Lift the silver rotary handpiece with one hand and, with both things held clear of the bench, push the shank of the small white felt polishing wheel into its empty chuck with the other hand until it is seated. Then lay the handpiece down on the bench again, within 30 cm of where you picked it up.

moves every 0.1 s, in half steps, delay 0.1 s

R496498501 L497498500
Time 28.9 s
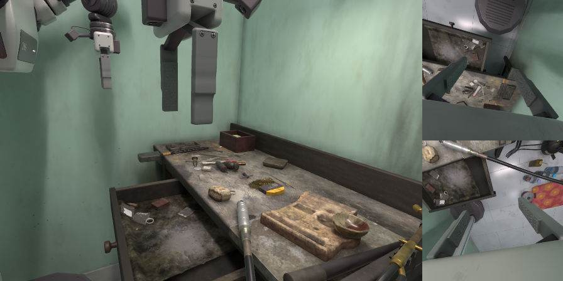C514 R487509323500600500545500411104e437413298 L416505430500600500455500589104e406403483

R499498504 L501498501500498500500
R501498507500496500460 L508500500499496499460
R507498516501492499460 L520502500499490499460
R512498524504488499460 L535502499499484499460
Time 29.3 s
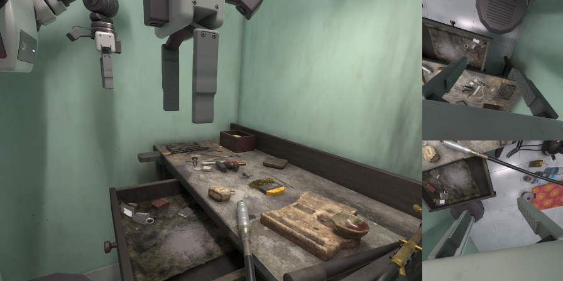C514 R488509324500600500546500411096e437413298 L417505430500600500453500588104e406403483

R519502534504484499460 L554504498496476499500
R525506543504480499460 L569508497494468497460
R532510553507476499464 L583514497494460497460
R535512558509472497500 L593520495494456497460
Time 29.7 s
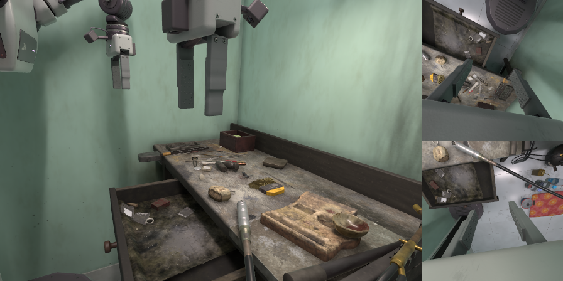C514 R493510332500600503557503418060e441412303 L430506429501600497437503578077e408406483

R537516558509468497500 L598526494492452497460
R537520561509466497500 L599528493490448498464
R539520563509466494500 L600530494490448498500
R537520561509466494500 L600532494490448498500
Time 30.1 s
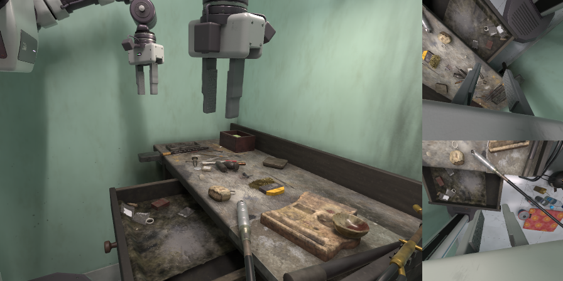C514 R501514344500600509574506433038e449413312 L450512428503600492414506551041e414415480

R537522561510466493500 L598532494490448498500
R537522561510466493500 L599532493492448500500
R535522558510466493500 L596532493490448501500
R535522556510466493500 L592532491489448500500
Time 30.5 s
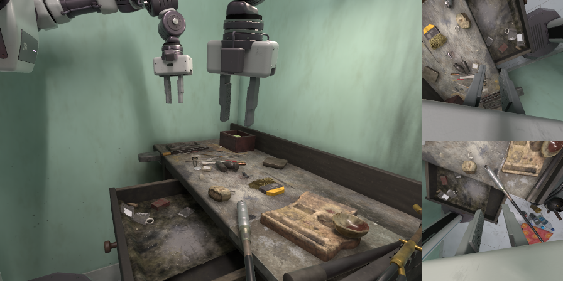C514 R510519357501599515588506454038e457416321 L471519427505599488402507516028e420425473

R529522550509466492500 L581532494487448501500
R524520544509468492500 L565532495489450503500
R515518533507470493500 L547530496489454503500
R510516521507474493500 L531526495491460503500
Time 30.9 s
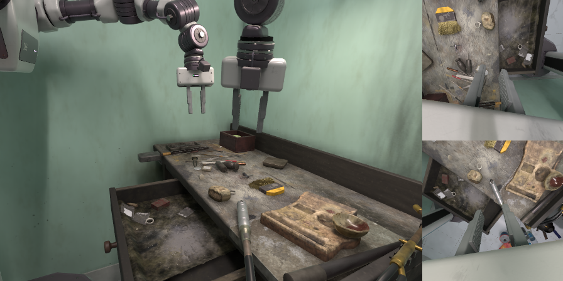C514 R516524366501598522597504476038e462420329 L487526426508598482402504480028e425437463

R504514513506480492500 L517522497493466501500
R500512506504484493500 L506516497493472501500
R497506503504488496500 L497510500496480501500
R497502503501492499500 L496508501497488500500
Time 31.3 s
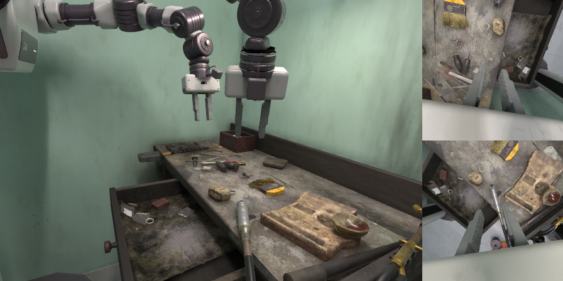C514 R517528369502597525600501491038e464422330 L492530425511597479409501458028e426444459

hold
R497500500
R497498500501500499500 L494498500500500500500
hold
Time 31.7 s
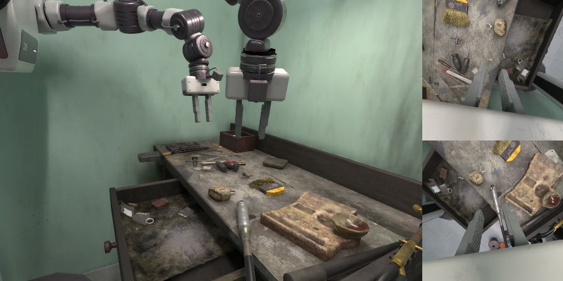C514 R517528369501597526600500493038e464423330 L492531425511597479411501455028e426445460

hold
R496498501
hold
R494498503 L493498504
R491496503 L490496504
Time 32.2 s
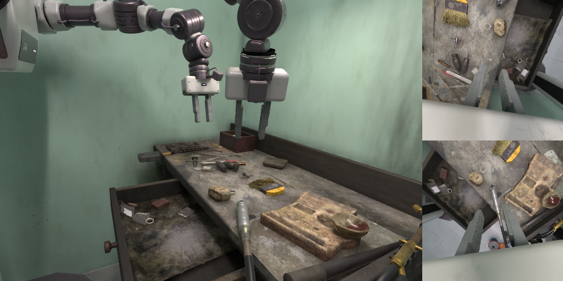C514 R517528369502596526600500493038e464423329 L492531425511597479411500455028e426445460

hold
R496496501
hold
hold
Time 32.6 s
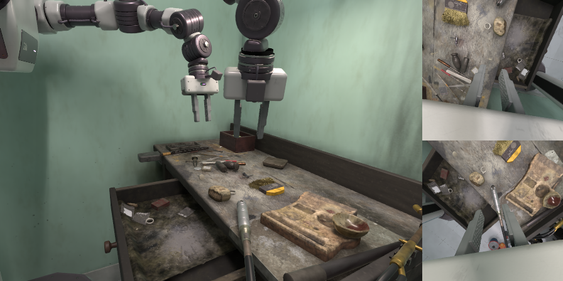C514 R517528369502596526600500493038e463423329 L491531425511597479411500455028e426445461

hold
R496500501 L493502501
R496510501e506518509 L493512501e500516492
R496524501e504532507 L493524501e502532490
R497538500e504544507 L496538501e502544490
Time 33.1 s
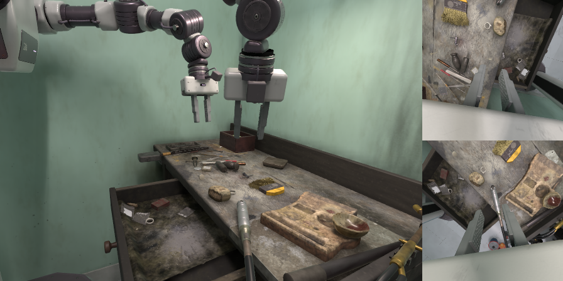C514 R517529369502596526600500493038e464424329 L491532425511597479411500455028e426446462

R497548500e506552509 L497548500e502552490
R497554500e507558507 L496554501e502556490
R497548500e506556506 L494550500e502554490
R497544500e506552506 L494546500e502552490
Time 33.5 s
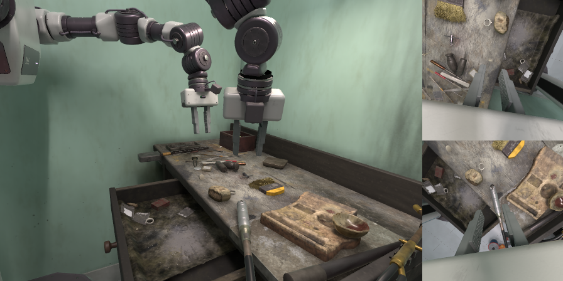C514 R517539369502596526600500493038e464433330 L491542425511597479411500455028e426455461

R496538501e504548507 L493540501e502548490
R496540501e504548507 L494540503e502548490
R497540500e504548507 L496540501e502546490
R497540500e504550507 L496540501e502548490
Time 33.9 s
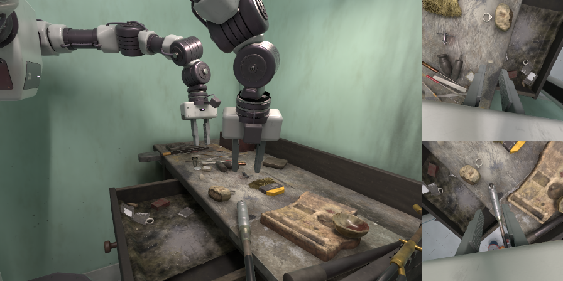C514 R517548369502596526600500493038e464442330 L491551425511597479411500455028e426465461

R497540500e504550504 L496542501e502548490
R496538501e504548504 L496540501e502546490
R496538501e504546507 L494538500e502544490
R497538500e504548507 L494538500e500546492
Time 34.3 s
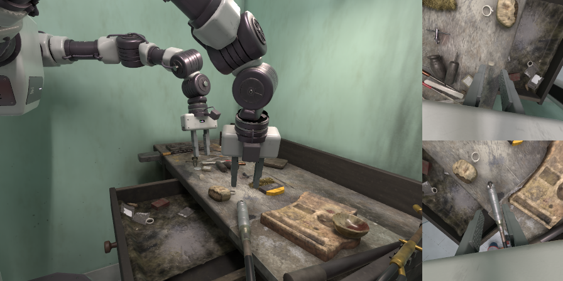C514 R517557369502596526600500493038e464451330 L491560425511597479411500455028e426473461

R497538500e503550506 L496538501e500548492
R497532500e501546504 L496532501e500544492
R496520501e503532506 L496520501
Re504516507
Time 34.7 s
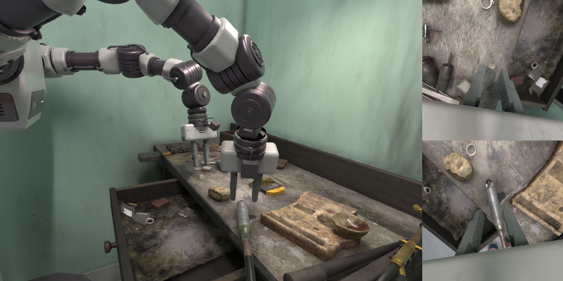C514 R517565369502596526600500493038e464460329 L491568425511597479411500455028e426482461

R499498501
hold
hold
hold
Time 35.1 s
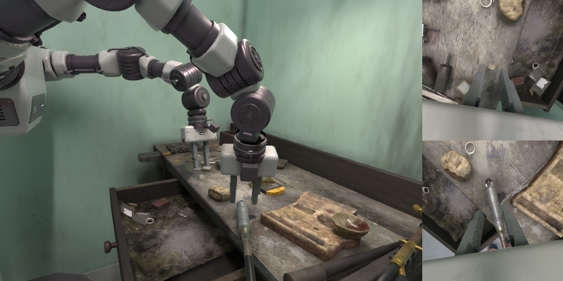C514 R517566369502596526600500493038e463461330 L491569425511597479411500455028e426483461

R497500500 L496502501
R497504500 L496506499
R497514500 L497512497
R499526499 L499520496
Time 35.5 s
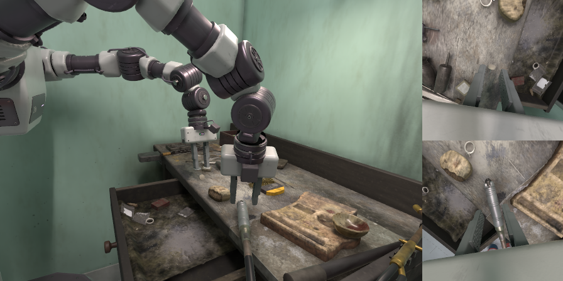C514 R517567369502596526600500493038e464461330 L491570425511597479411500455028e426484461

R500536497 L499530496
R501538499 L497534497
R499538499 L496532501
R497530500499500499500 L496524501
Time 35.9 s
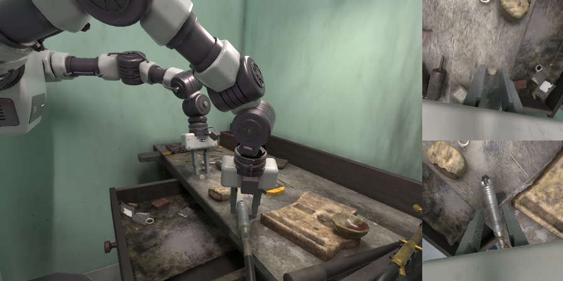C514 R517574368502596526600500493038e465466331 L491576424511597479411500455028e426488459

R496518501 L496516501
R497508503 L494510500
hold
hold
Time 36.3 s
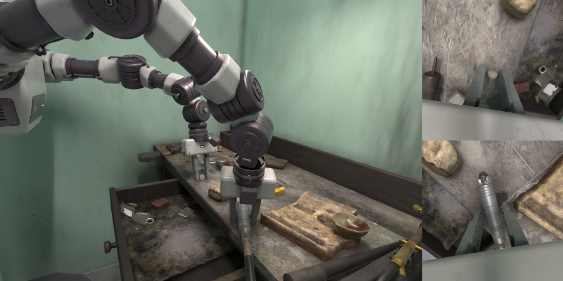C514 R517579368502597526600500493038e467469331 L492580424511597479411500455028e426490458

hold
R497500500500500500462 L494502500500502500473
hold
L496502501500500500500
L497500503
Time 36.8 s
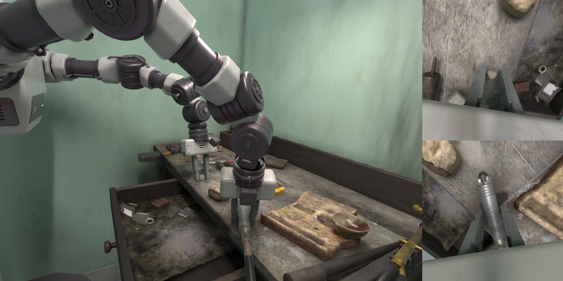C514 R517579368502597526600500493028e467469331 L491580424511597479410500455023e426491458

hold
hold
hold
hold
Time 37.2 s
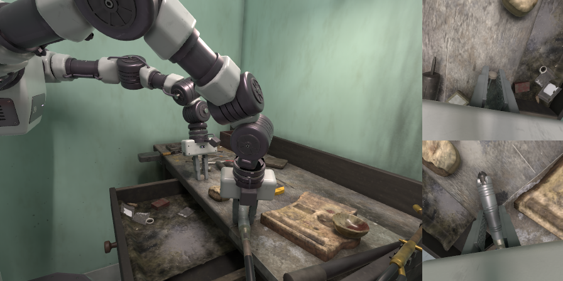C514 R517579368502597526600500493025e467469331 L492580424511597479411500455016e426491458

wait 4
R500496500
hold
hold
hold
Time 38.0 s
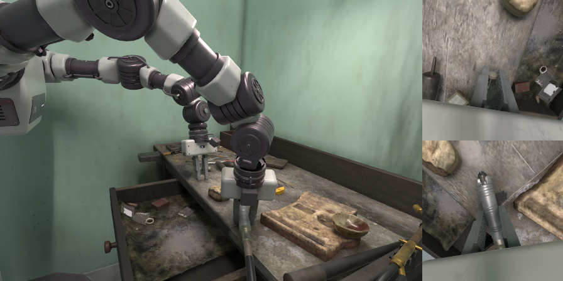C514 R518579368502597526600500493025e467469331 L492580424511597479411500455016e426491458

R497492500 L493494501
R497486500 L491486503
R497476500 L490474504
R496466501 L489464506499496499500
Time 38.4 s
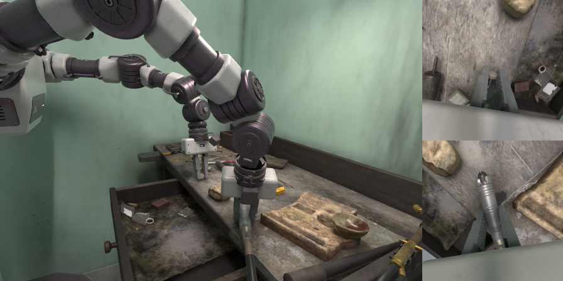C514 R518578368502597526600500493025e466469331 L491578424511597479411500455016e426490459

R497456500 L487456504496488499500
R496452501 L489454503496480499500
R496452504 L491452503494470497500
R496452504 L494452503490460496500
